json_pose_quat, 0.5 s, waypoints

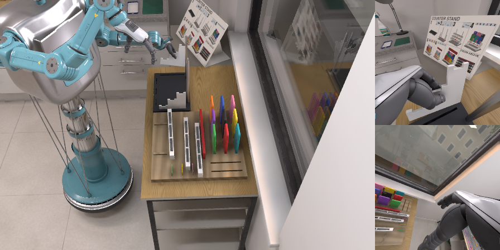R 539 -73 672, 0 0 -100, 100 0 0, 96, tips 15 -12 123, 21 106 124, 4 106 125. L 310 577 144, 53 11 -84, 48 -86 19, 1, tips 15 -38 124, 21 -53 125, 4 -54 125. Base. Camera 1171 -928 1466, -31 59 -75, 89 46 0
{"right": {"position": [0.539, -0.073, 0.672], "rotation": [0.000, -0.707, -0.707, -0.001], "gripper": 0.096, "thumb": [0.015, -0.012, 0.123], "index": [0.021, 0.106, 0.124], "middle": [0.004, 0.106, 0.125]}, "left": {"position": [0.310, 0.577, 0.144], "rotation": [0.022, 0.921, 0.267, 0.283], "gripper": 0.001, "thumb": [0.015, -0.038, 0.124], "index": [0.021, -0.053, 0.125], "middle": [0.004, -0.054, 0.125]}, "base": [0.000, 0.000, 0.000]}

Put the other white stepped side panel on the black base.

{"left": {"position": [0.305, 0.576, 0.098], "rotation": [0.071, 0.924, 0.262, 0.269], "gripper": 0.000, "thumb": [0.017, -0.056, 0.117], "index": [0.020, -0.041, 0.119], "middle": [0.005, -0.048, 0.122]}}
